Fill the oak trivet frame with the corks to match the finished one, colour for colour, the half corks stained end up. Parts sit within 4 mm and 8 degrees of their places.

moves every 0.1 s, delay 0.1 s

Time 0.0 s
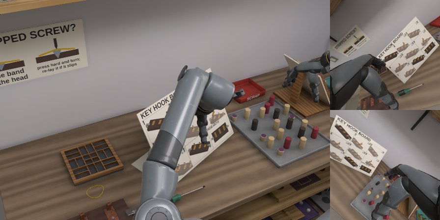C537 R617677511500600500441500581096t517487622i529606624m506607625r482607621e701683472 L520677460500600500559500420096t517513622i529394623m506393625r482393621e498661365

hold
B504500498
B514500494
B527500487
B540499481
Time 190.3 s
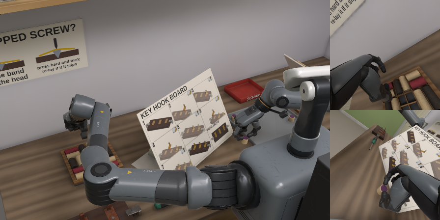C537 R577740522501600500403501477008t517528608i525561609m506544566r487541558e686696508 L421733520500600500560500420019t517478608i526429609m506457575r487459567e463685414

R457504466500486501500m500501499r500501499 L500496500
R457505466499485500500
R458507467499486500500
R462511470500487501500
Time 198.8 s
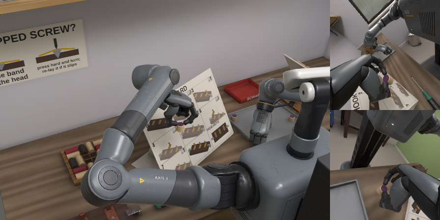C537 R591741513500600500457500410009t516528608i525561609m506545563r486543557e683697511 L512689483500600501412501452008t517472608i525439609m506455563r486458557e469660392

R478499492500507500500 L450483494499483500500
R478500493500507500500 L448489499499482500500
R478500493500507500500 L447494503500482501500
R478501492500507501500 L447501507500482501500
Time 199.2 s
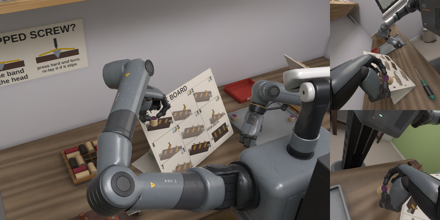C537 R582740509501600500449500414009t516528608i525561609m506545563r486543556e678701514 L490683481501600500428501431008t517472608i525439609m506455563r486458557e475655381

R478501492500506501500e488504507 L448505512500482501500
R478501492500506500500 L451512517500483500500
R478501493500507500500 L453517521500484500500
R478501493500507500500 L457523523500484501500
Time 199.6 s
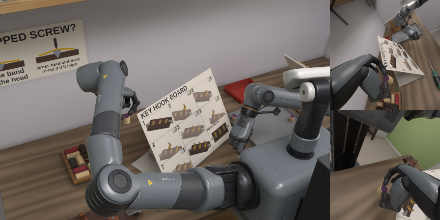C537 R572741506501600500440500420009t516528608i525561609m506545563r486543556e672703517 L467686486501600500448500414008t517472608i525439609m506455563r486458557e474656383

R478502493500507501500 L461527524500485501500
R479502493501506501500 L465532524500487501500
R479502492501506500500 L468536525501488501500
R478503492500507500500 L472540524501488501500
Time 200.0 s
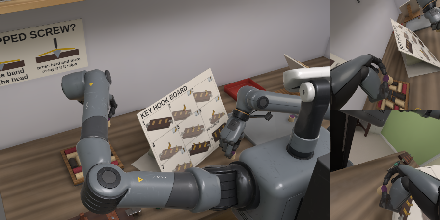C537 R562742502501600500432501427009t516528608i525561609m506545563r486543556e663707520 L449700497501600500470500405008t517472608i525439609m506455563r486458557e467665392

R478504492500507501500 L475543522501489501500e493515515
R479505492500507501500 L480546520501491501500
R479505492500507500500 L484548518501493501500
R479506493500507500500 L487551514500495500500
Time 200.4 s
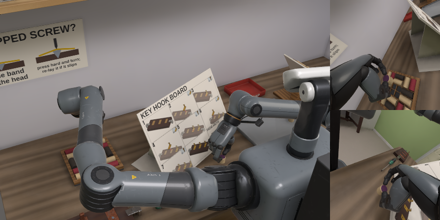C537 R552743498501600500424500434009t516528608i525561609m506545563r486543556e656710522 L439720505500600500484500401008t517472608i525439609m506455563r486458557e464673399

R480507493500506501500t502507497 L490552511501497500500
R483509494500505501500 L494548508501498501500
R487510495501504500500 L498541505
R492509497 L500531503
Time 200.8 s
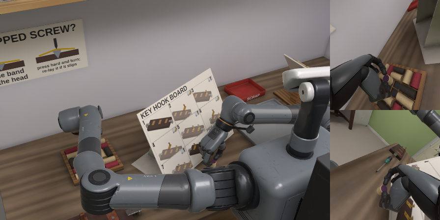C537 R545747496500600500420500440009t517528608i525561609m506545563r486543556e651713522 L435738508500600500487500401008t517472608i525439609m506455563r486458557e463679402

R496507499500501501500 L500522501t502494497
R499504499 L501511501
hold
hold
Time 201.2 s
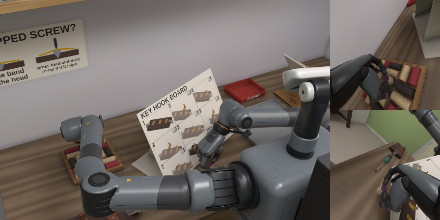C537 R543749495500600500419500441009t517528608i525561609m506545563r486543556e649715522 L435746509500600500487500401009t517472608i525439609m506455563r486458557e463684404

hold
L499503500
L498506501e499500504
L499508501
L500507500
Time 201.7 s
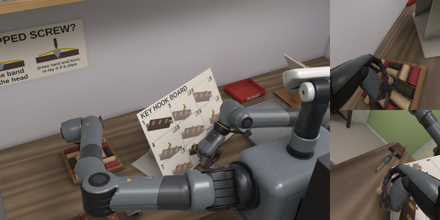C537 R543749495500600500419500441009t517528608i525561609m506545563r486543556e649715522 L435748509500600500487500401009t517472608i525439609m506455563r486458557e463684405

L500507499
L500505500
L500504500
L500503500
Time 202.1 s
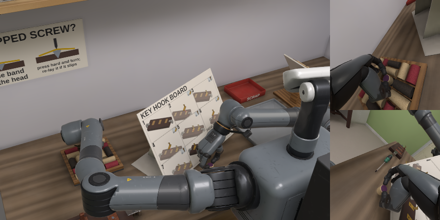C537 R543749495500600500419500441009t517528608i525561609m506545563r486543556e649715522 L435751509500600500487500401009t517472608i525439609m506455563r486458557e463685405

hold
hold
hold
R500506500 L501502500
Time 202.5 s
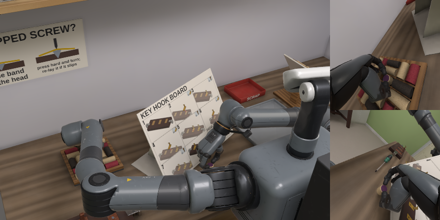C537 R543749495500600500419500441009t517528608i525561609m506545563r486543556e649715522 L435751509500600500487500401009t517472608i525439609m506455563r486458557e463685405

R500511500 L501505500t501496498i499506497
R500512500 L500505500t501499499i500502499
R500510500 Lt500501500i500499500
R501508500 Lt500502500i500498500
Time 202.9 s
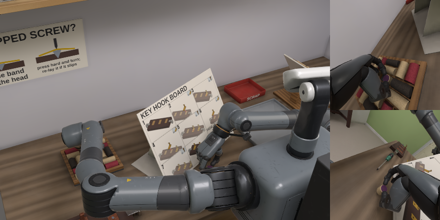C537 R543754495500600500419500441009t517528608i525561609m506545563r486543556e649717521 L435753509500600500487500401009t518472608i525438609m506455563r486458557e463686405

R501505500t501505498i499495497 L501498500i500498500
R500504500t501502499i500498499 L501490500t500505500i501493500m500501504r500501503
R500503500t500499500i500501500 L500480500t500503500m500501507r500501505
Rt500498500i500501500 L500467499t500501500m500501507r500501505
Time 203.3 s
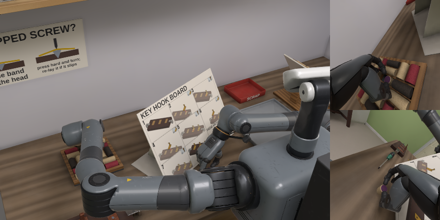C537 R543755495500600500419500441009t517528608i525562609m506545563r486543556e650717521 L435750509500600500487500401015t517476608i526433609m506456566r487458559e463685405

R500500500t500497500i500502500 L502458498t500501500i500498500m500500506r500501505
R500491500t500497500i500503500 L504451497500501499500t500502500i500498500m500499505r500501505
R501480500t500495500i501507500m500500502r500499502 L507449494500503499500
R506469503i501507500m500499506r500499505 L510448490500505500500
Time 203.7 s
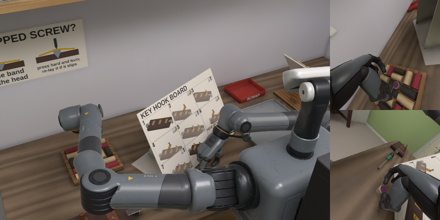C537 R543752496500600500419500441016t517523608i526566609m506545564r486542557e650716521 L436729507500600501485501401019t517478608i526429609m506456574r487460566e463677401

R513462506t500498500m500498507r500499505 L513449487499507500500
R525463512m500499507r500499506 L518451485499508500500e506478487
R536468518m500500505r500499505 L522453482500509500500
R542475523m500501504r500499504 L526457480500511500500
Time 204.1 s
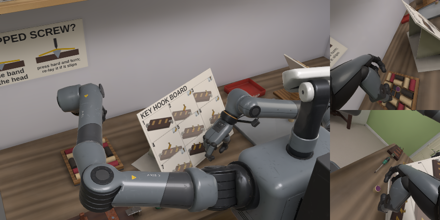C537 R553736501499600500419500441019t517521608i526571609m506543572r487541564e659708522 L444707501500600500474500403020t517479608i526429609m506456575r487460566e466668395

R543480526 L529460478499512499500
R542485530 L531464476499513499500
R540488534 L535468476500514499500
R537491539 L539472477500515500500
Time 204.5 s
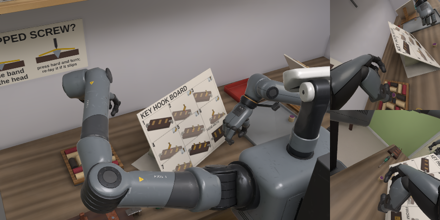C537 R569730512499600500419500441020t517521608i526571609m506544575r487540566e672701518 L456693492500600500459500409020t517479608i526429609m506456575r487460566e469662390

R533494544 L543476478499516500500
R526497548e506491497 L546482480499517499500
R519499551e498494503 L548487483499518499500
R511503553 L551493487499518499500
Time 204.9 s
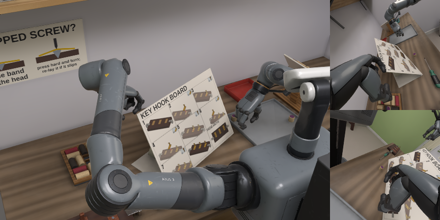C537 R582727531499600500419499441020t517521608i526571609m506544575r487540566e680696513 L475683483499600500438500422020t517479608i526429609m506456575r487460566e474656383

R505506553 L553498491500518499500
R499509553 L553505497500518499500
R494512553 L553510502500518499500
R489517551 L551516506499518499500
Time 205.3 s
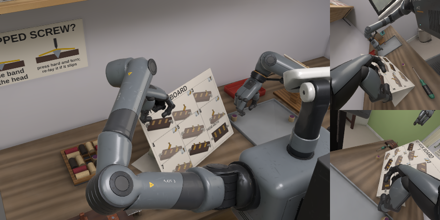C537 R583730554500600499419499441020t517521608i526571609m506544575r487540566e672698518 L498683480499600500419499441020t517479608i526429609m506456575r487460566e474655382

R487522548 L548521509500517499500
R488526539 L546525512500515499500e484517534
R490528529 L544528513500514499500
R494525517 L540532514500513499500
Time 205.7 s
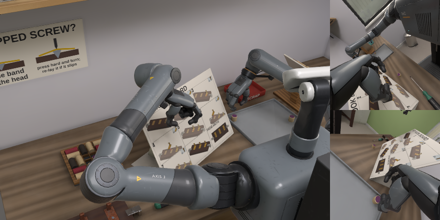C537 R578740573500600499419499441020t517521608i526571609m506544575r487540566e656701525 L518693485499600499407499462020t517479608i526429609m506456575r487460566e467662395

R497520508 L537536515501512499500
R499511502 L533540514501511499500
L529543513501510499500
L525545512501508500500
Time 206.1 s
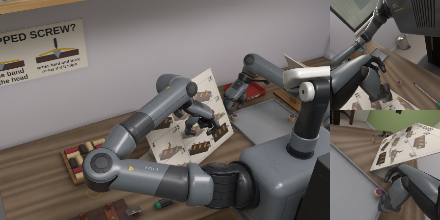C537 R577747576500600500419500441020t517521608i526571609m506544575r487540566e651704526 L534710491500600499402500480020t517479608i526429609m506456575r487460566e463673414

L521547511501507500500e502523527
L516550509501505500500e504523518
L512551507501503500500e503522513
L507547504
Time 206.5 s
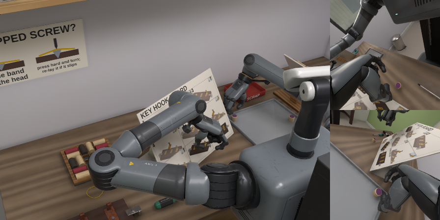C537 R577747576500600500419500441020t517521608i526571609m506544575r487540566e651704526 L542730496500600500401500489020t517479608i526429609m506456575r487460566e464684426

L503542503
L502531502
R500500500 L501522500
L500511500
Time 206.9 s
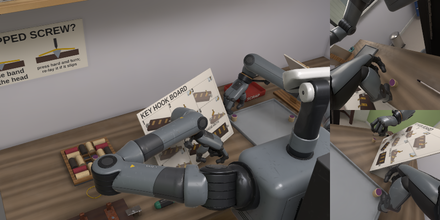C537 R577747576500600500419500441020t517521608i526571609m506544575r487540566e651704526 L544747497500600500401500490020t517479608i526429609m506456575r487460566e465692428

L499503500500500500500
hold
L500500500
R500501500 L500501500
R500508500 L500508500
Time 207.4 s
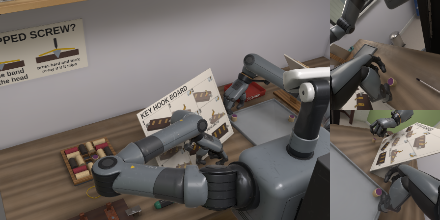C537 R577747576500600500419500441020t517521608i526571609m506544575r487540566e651704526 L544749497500600500401500490020t517479608i526429609m506456575r487460566e465693428

R501516500 L500515501
R501518500 L501517501
R501515500t501503500i500497500 L501515500t500497500i500503500
R501509500t500505500i499495500e500500500 L500509500t500495500i500505500
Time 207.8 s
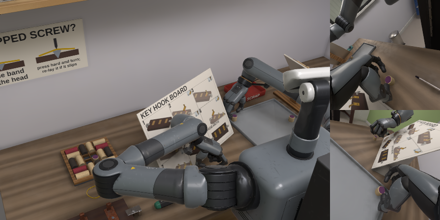C537 R577752576500600500419500441020t517521608i526571609m506544575r487540566e651706525 L544754497500600500401500490020t517479608i526429609m506456575r487460566e466696429

R500504500i499495500 L500504500i500506500
Rt500503500i500495500 Lt500497500i500506500
Ri499495500 L500501500i500506500
Rt500502500i499495500 Lt500498500i500506500
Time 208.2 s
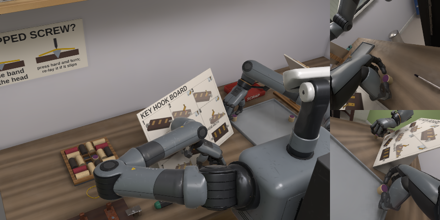C537 R577755576500600500419500441011t517526608i526564609m506544575r487540566e650706525 L544757497500600500401500490011t517473608i525437609m506456575r487460566e466697429

Rt500498499i500499499 Lt500502499i500501499
Rt500501499i500498498m500500499 Lt500499499i500502498m500500499r500500499
R500499500t501504498i500496497m500500497r500500497 L500499500t501497499i500503498m500500497r500500497
R500493500 L500490500
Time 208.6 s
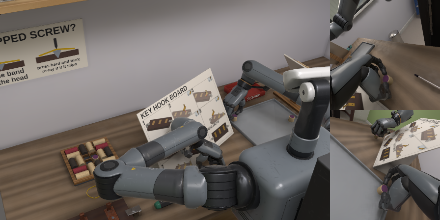C537 R577755576500600500419500441011t517526607i525562609m506544574r487540566e650706525 L544757497500600500401500490010t517474607i525439609m506456574r487460566e466697429

R500486499t501502499i500498499m500500497r500500497 L499480499t501496499i500504499m500500497r500500497
R501478498i500497499m500500497r500500497 L498467499t500495498i499506498m500500497r500500497
R501472496t500504499i499495499m500500497r500500497 L497457498t500495498m500500497r500500497
R504470489500498500500t500505498i500494498m500500497r500500497 L492451494500497500500t500494498i499508497m500500497r500500497e495473489
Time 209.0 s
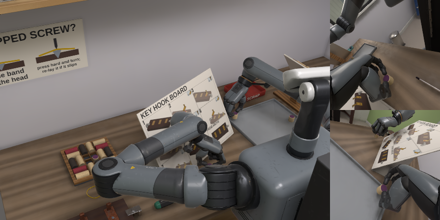C537 R578748576500600500419500441009t518528607i525562608m506544570r487540562e652704526 L544746497500600500401500490009t517472608i525439610m506456570r487460562e465691428

R506472481500497500500t500506498i499493498m500500497r500500497 L485450491500495500500e493469480
R508476473499496500500m500500497r500501498 L479452488499492500500t501494497m500500497r500499498e495470472
R508480470499495500500m500500497r500501498 L474454486499490500500e497470465
R508484468500495500500m500500497 L468459484499489500500m500500497r500499498e500468457
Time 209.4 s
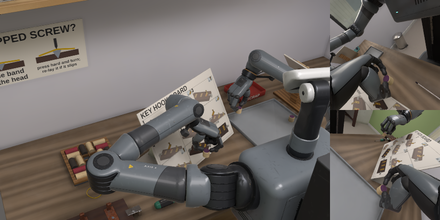C537 R581736567500600500422500437008t516528608i525561610m506544566r487541558e661701524 L537724493500600500402500480008t517472608i525439610m506456566r487459559e463678416

R508488466499495500500 L464463482499488500500
R506489465499495500500m500501499r500501499 L460467482499486500500
R504491465499494500500e519494491 L457471483499485500500m500499499r500499499
R503493464500494500500 L453475485499485500500
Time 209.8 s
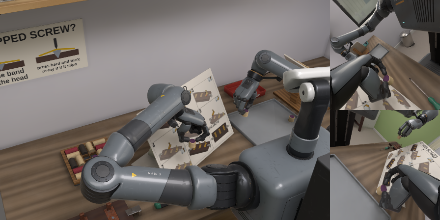C537 R584731552500600500427500432009t516528608i525561610m506545563r487542557e670699520 L521708485500600500408500462008t517472608i525439610m506456564r487458557e467664394

R501494464500494500500 L450479486500484500500
R497495464499494500500 L448483489500484500500
R495496465499495500500 L447487493499483500500
R491499465499494500500 L446492498499482500500
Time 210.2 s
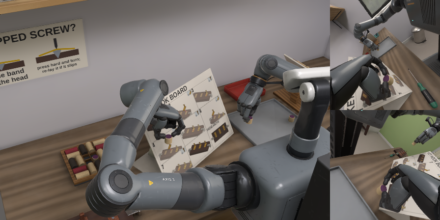C537 R584728538500600501433500426009t516528608i525561610m506545563r487542557e674698518 L502700480500600501418501443009t517472608i525439610m506455563r486457557e475655381

R488500466499494500500 L445496501499482500500
R484501467499494500500 L445500506500483501500
R481502469500494500500 L446504511500483501500
R479504471500494500500 L447509516500483501500
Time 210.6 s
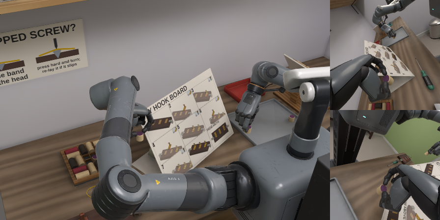C537 R578728521500600500440500420009t516528608i525561610m506545563r487542557e671700518 L475698480500600500438501422009t517472608i525439610m506455563r486457557e477653379

R476505473500494500500 L449513519500483500500
R474506475499494500500 L453518522500483500500
R473507477500495500500 L455522524500484501500
R472509478500495500500 L459527526500486501500
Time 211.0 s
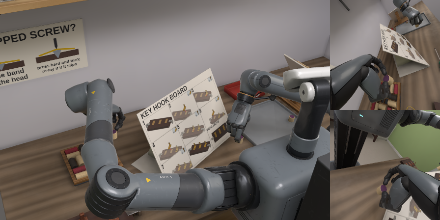C537 R568731510501600500448500415009t516528608i525561610m506545563r487542557e661705522 L453704488501600500460500409009t517472608i525439610m506455563r486457557e470661386

R471510480500495501500 L462531526501486501500
R471512482500495501500e471507506 L466536526501487501500
R471514483500496500500e471506505 L471540524500489501500
R472517485500496500500 L476545521500490501500e492521522
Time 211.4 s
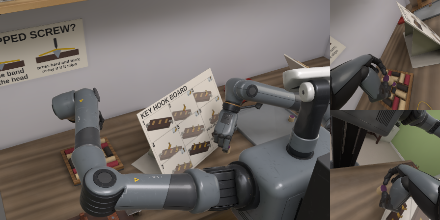C537 R555736501501600500454501411009t516528608i525561610m506545563r487542557e647708525 L437718498501600500478500402009t517472608i525439610m506455563r486457557e465672396

R474520487500496501500 L481548518501492501500
R479521490500497501500 L488546513
R486522492 L494542508
R492518495 L498532504
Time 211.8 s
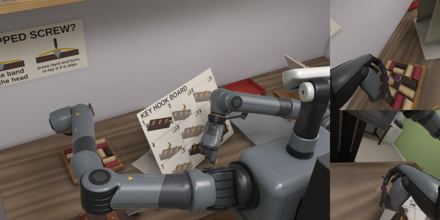C537 R545744496501600500459500409009t516528608i525561610m506545563r487542557e638712525 L429738504501600500487500401009t517472608i525439610m506455563r486457557e463681403

R497513498 L500522502
R500507500 L500510501
hold
R500500500 L501500500
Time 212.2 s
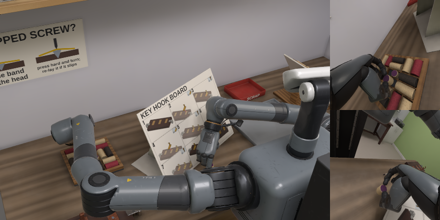C537 R543749495500600500459500409009t516528608i525561610m506545563r487542557e637714524 L428746505500600500487500401009t517472608i525439610m506455563r486457557e463683404

hold
L500500500500499500500
hold
L500501501
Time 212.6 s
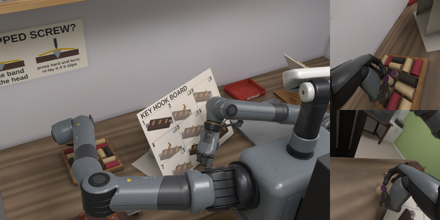C537 R543749495500600500459500409009t516528608i525561610m506545563r487542557e637714524 L429746505500600500488500401009t517472608i525439610m506455563r486457557e463683404

L500504502t502494497i499508495
L500507502
L500508501
L500507500
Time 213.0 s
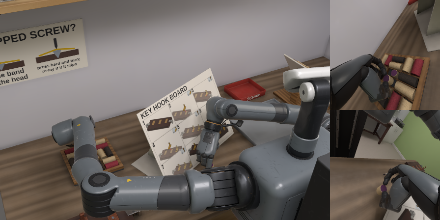C537 R543749495500600500459500409009t516528608i525561610m506545563r487542557e637714524 L428748506500600500488500401009t517472608i525439610m506455563r486457557e463685405

Rt502506498i499493496r500501500 L500506499
L501504500
L501503500
L500502500
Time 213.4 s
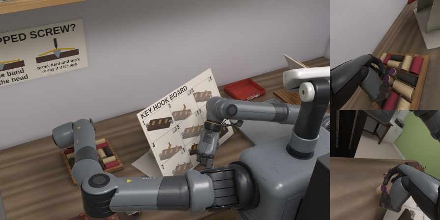C537 R543749495500600500459500409009t517528608i525561609m506545563r486543557e637714524 L429751506500600500488500401009t517472608i525439610m506455563r486457557e463686405

hold
hold
hold
R500505500 L500502500
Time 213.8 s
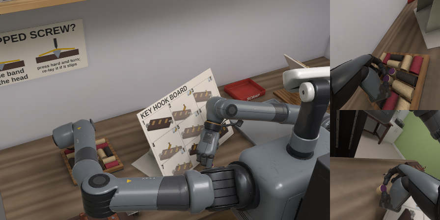C537 R543749495500600500459500409009t517528608i525561609m506545563r486543557e637714524 L428751506500600500488500401009t517472608i525439610m506455563r486457557e463686405

R500511500 L500505500t501495498i499506497
R501512500 L500505500t501498499i500502499
R501510500 Lt500501500i500499500
R500507499 Lt500502500
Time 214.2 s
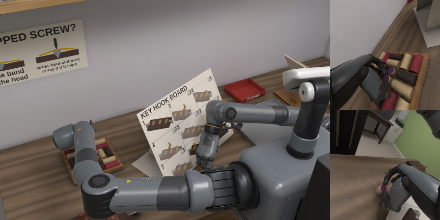C537 R543754495500600500459500409009t517528608i525561609m506545563r486543557e638716523 L428753506500600500488500401009t518473608i525439610m506455563r486457557e463686405

R500505499t501505498i499495498 L501499500t500503500i500498500
R500503500t501502499i500498499 L500492500t500506501i501492500m500501504r500501504
R500503500t500499500i500501500 L500482499t500503499m500502507r500502506
Rt500498500i500501500 L501470499t500500499m500502507r500502507
